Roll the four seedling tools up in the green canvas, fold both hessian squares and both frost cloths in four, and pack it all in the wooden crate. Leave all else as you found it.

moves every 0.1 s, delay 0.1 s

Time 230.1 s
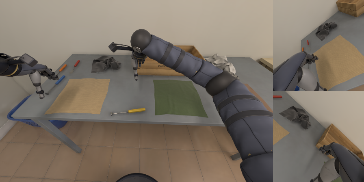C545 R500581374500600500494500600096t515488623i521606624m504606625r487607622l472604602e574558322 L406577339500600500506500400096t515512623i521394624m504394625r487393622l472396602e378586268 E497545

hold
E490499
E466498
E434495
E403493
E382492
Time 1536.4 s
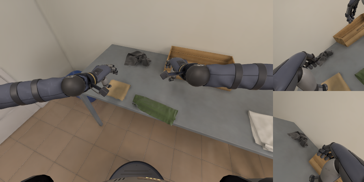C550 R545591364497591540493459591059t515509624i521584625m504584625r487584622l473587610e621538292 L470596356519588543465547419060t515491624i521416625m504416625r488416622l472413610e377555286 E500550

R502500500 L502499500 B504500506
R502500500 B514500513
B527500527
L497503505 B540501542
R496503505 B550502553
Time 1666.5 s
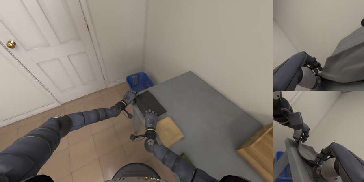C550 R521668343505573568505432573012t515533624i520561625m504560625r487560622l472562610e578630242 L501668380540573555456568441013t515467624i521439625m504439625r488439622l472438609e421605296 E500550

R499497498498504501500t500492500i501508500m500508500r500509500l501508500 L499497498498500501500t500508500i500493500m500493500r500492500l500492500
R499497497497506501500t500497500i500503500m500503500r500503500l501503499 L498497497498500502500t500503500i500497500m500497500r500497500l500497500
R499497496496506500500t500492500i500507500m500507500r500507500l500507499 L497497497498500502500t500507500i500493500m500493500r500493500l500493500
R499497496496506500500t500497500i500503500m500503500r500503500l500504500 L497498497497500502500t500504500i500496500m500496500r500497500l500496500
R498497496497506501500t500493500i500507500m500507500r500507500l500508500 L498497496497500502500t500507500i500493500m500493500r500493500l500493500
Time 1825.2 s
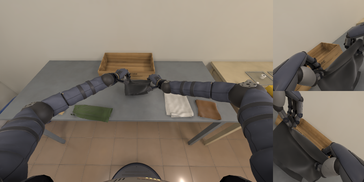C550 R525644394481591536473460588000t515545621i520561626m504559626r487554622l473555609e595571310 L485633394527591533471540413000t519457623i522442626m504444624r487448621l473446609e408590301 E500550

R498504500501500499500 L499506500501500500500
R499504500502500499500 L499505500
R499504499 L499505499501500501500
R500504499501500500500 L499505498
R500504498501500500500 L500505498501500500500
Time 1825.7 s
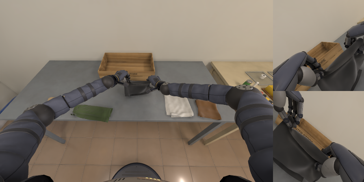C550 R524646394482591537473459587000t515545621i520561626m504559626r487554622l473555609e595574309 L485636394526590534471541414000t519457623i522442626m504444624r487448621l473446609e408592300 E500550

R500504498e499502500 L499504498502499500500
R500504498502501500500 L499505497
R500504498 L500506497501500500500
R500505497 L500505497502500500500
R500505497501500500500 L500506496
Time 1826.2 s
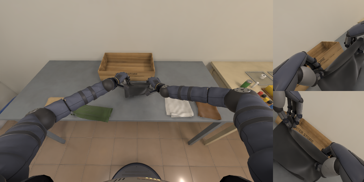C550 R524648393482590540473457586000t515545621i520561626m504559626r487554622l473555609e595577309 L484639393526589537471544415000t519457623i522442626m504444624r487448621l473446609e409596297 E500550

R500505497502501501500 L500506496501500499500
R500504497502501501500 L500505496502500499500
R500504497 L500506496
R500505496501500500500 L500506496501500500500
R500505496502500500500 L500506495502500500500
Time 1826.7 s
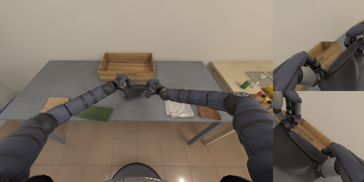C550 R524651391482589542474454585000t515545621i520561626m504559626r487554622l473555609e595581307 L484642391526588539472546416000t519457623i522442626m504444624r487448621l473446609e409599294 E500550

R500504496502501501500 L501505495
R500504496 L500505495501500500500
R500504496502500500500 L500505495502500500500
R500504496502500500500 L500506495
R500504495 L501505495501499500500
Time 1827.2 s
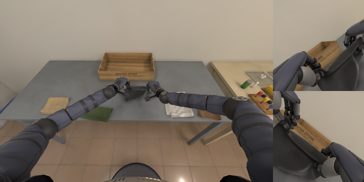C550 R524654389482587545476451584000t515545621i520561626m504559626r487554622l473555609e596585304 L485645388526587542472548417000t519457623i522442626m504444624r487448621l473446609e409604291 E500550

R500501498501501500500 L500503497
L500501499501500500500
R500500500
hold
hold
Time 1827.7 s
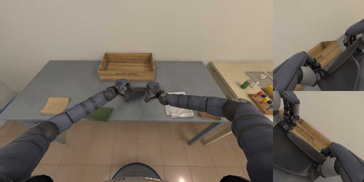C550 R524654389482587546476451584000t515545621i520561626m504559626r487554622l473555609e596586304 L485646387526586543472549418000t519457623i522442626m504444624r487448621l473446609e410605289 E500550

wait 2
R500502498 L500502498
R500503496501500501500 L500505495501500500500
R500504495502500501500 L500505494
R501503496 L500504495502500499500
R501503496501500500500e500502499 L500505495
R500503496502500500500e500502499 L500506495501500500500
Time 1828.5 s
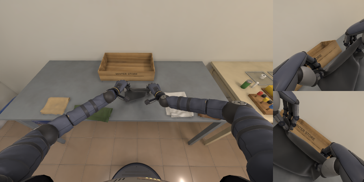C550 R524656387481586548477449583000t515545621i520561626m504559626r487554622l473555609e596588302 L485648385527585545473551419000t519457623i522442626m504444624r487448621l473446609e410609286 E500550

R500503496502501501500 L500505495502500500500
R500503496 L500504495
R500503497501500500500 L500504495501500500500
R500503496 L500503496502500500500
R500503496501500501500 L500504495
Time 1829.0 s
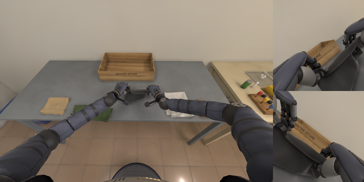C550 R524658385481585550477447582000t515545621i520561626m504559626r487554622l473555609e596590301 L485651383527584547473553420000t519457623i522442626m504444624r487448621l473446609e411612282 E500550

R500502497502500501500 L500504495501500500500
R500502496 L500504495
R500503496501500500500 L500504495502500500500
R500503496501500500500 L500504495
R500503496501500500500 L500505494501500499500e501504494
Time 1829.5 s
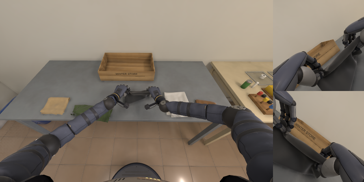C550 R524659383481583552478445581000t515545621i520561626m504559626r487554622l473555609e597592299 L485653380527583549473555421000t519457623i522442626m504444624r487448621l473446609e412614278 E500550

R500502496 L500504495501500499500
R500503496502500501500 L499505495501500500500
R500503496 L499504495502500500500
R500503496501499500500 L500503494
R500502496501499500500 L500503494501500500500
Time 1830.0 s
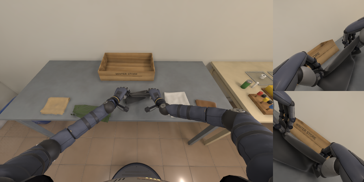C550 R524661381480582554478443579000t515545621i520561626m504559626r487554622l473555609e597594297 L485656377528581551473558423000t519457623i522442626m504444624r487448621l473446609e413618273 E500550

R500503496501500500500 L500504495
R500502496502500500500 L500504495501500500500
R500502496 L500503494502500500500
R500502496501499501500 L500504494
R500502495501499501500 L500503494501500500500
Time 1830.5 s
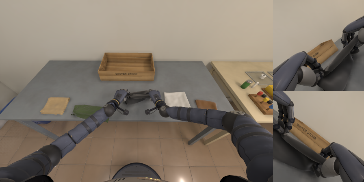C550 R524662379479581555477441577000t515545621i520561626m504559626r487554622l473555609e598596296 L485657374528580553473559424000t519457623i522442626m504444624r487448621l473446609e415620269 E500550

R500503495501500500500 L500504494501500500500
R500503496501500500500 L499504495502500499500
R500502496502499500500 L499504494
R500501496 L500503494501500500500
R500502496501500501500 L500503494502500500500
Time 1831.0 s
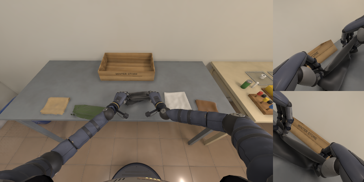C550 R524663376478579557477439576000t515545621i520561626m504559626r487554622l473555609e598597294 L485659371529579554474561425000t519457623i522442626m504444624r487448621l473446609e417623264 E500550

R500502495501500501500 L500503494
R501502495501499500500e501500500 L500504493501500500500
R500501496502499500500 L500503494
R500502496 L500503494501500500500
R500502495501499500500 L500503494502500500500
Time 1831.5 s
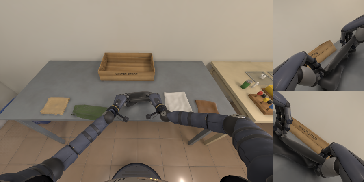C550 R524664374477578559476437574000t515545621i520561626m504559626r487554622l473555609e598598293 L485661368529577556474563427000t519457623i522442626m504444624r487448621l473446609e419626258 E500550

R500501496 L499503493
R500502495501500501500 L500503493501500500500
R500502495502500501500 L500503494
R501501495502499500500 L500503494501501499500
R501501496501499500500 L499502494502501499500
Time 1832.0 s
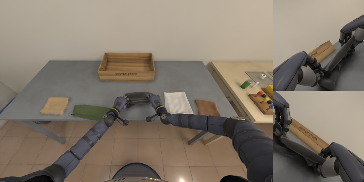C550 R524665371476576561476435572000t515546621i520561626m504559626r487554622l473555609e599599291 L485663364529576558474565428000t519457623i522442626m504444624r487448621l473446609e422628253 E500550

R500502495501499501500 L499503493
R500501495 L500502493501500500500
R500501496501500500500 L500502495
L500502496501500500500
R500500498501499500500 L500501497
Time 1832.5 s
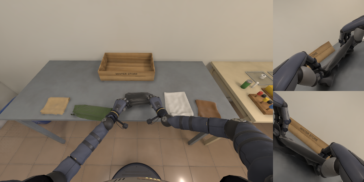C550 R524666369475575562476434571000t515546621i520561626m504559626r487554622l473555609e599600290 L484664361530575559474566430000t519457623i522442626m504444624r487448621l473446609e425629248 E500550

hold
hold
hold
hold
R500499500499500500500 L500498501
R500497501 L500495502499500500500
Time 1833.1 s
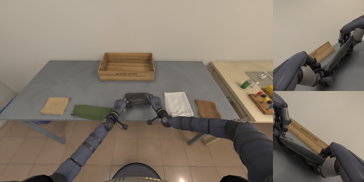C550 R524666369475575561475434570000t516546621i520561626m504559626r487554622l473555609e600600290 L485664361530574560474567430000t519457623i522442626m504444624r487448621l473446609e425629248 E500550

R500495502499500500500 L500493503
R500494501498500500500 L500492504498500500500
R500494501 L500491505
R500494501498500500500 L500490505498500501500
R500494501498500499500 L500491504
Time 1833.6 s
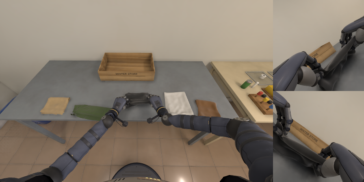C550 R524663369475576560475435572000t515545621i520561626m504559626r487554622l473555609e601598290 L485660363530576558474565429000t519457623i522442626m504444624r487448621l473446609e419627252 E500550

R500494501498500499500 L500491504498500500500e485491515
R500494501 L500491504498500500500
R500493501499500500500 L499491503498500500500
R500493501498500500500e502492505 L500491503498501500500
R500494500 L500491503498501501500
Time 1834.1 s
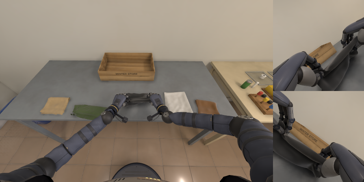C550 R524660370475578557475438574000t515545621i520561626m504559626r487554622l473555609e603596291 L485655365530578555473562426000t519457623i522442626m504444624r487448621l473446609e412622260 E500550

R500494500498500499500 L500491503498500501500
R500494500 L500491503498500500500
R500493501498500500500 L500491502498500500500
R500494501498500500500 L500491502
R500493500498500499500 L500491502499500500500
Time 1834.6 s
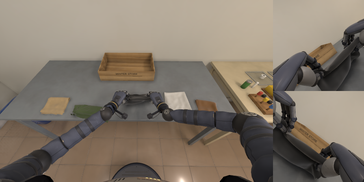C550 R524656370476581554474441577000t515545621i520561626m504559626r487554622l473555609e604592293 L485650366529580552472559424000t519457623i522442626m504444624r487448621l473446609e407618267 E500550

R500494499 L500491502498500500500
R500494500499500500500 L500492501498500501500
R499493500498500500500 L500492500498500501500
R500493500498501499500 L500491501498500500500
R500494500498501499500 L500492500498500500500
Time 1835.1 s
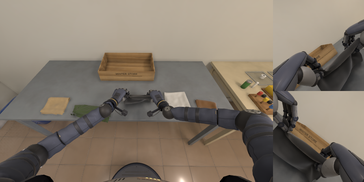C550 R524653370477583551474444579000t515545621i520561626m504559626r487554622l473555609e605590294 L484646367529582549472556422000t519457623i522442626m504444624r487448621l473446609e404615270 E500550

R500493500 L500492500498500500500
R500493500499500500500 L500492500498500501500
R500493500498500500500 L500491500
R500493499498500499500 L500492499498500500500
R499493499498500499500 L500492500498500500500
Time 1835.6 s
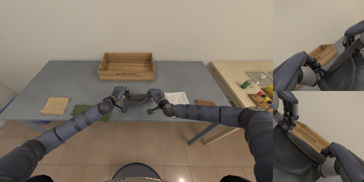C550 R524650370478585549474447581000t515545621i520561626m504559626r487554622l473555609e606587295 L484641367528584546472553420000t519457623i522442626m504444624r487448621l473446609e402611273 E500550

R499494499 L499492500498500501500
R500494498498500499500 L499492500
R500493498 L500491500498501500500
R500493499499500500500e501491504 L500492499
R499493498498500500500e501491504 L500492499498500500500
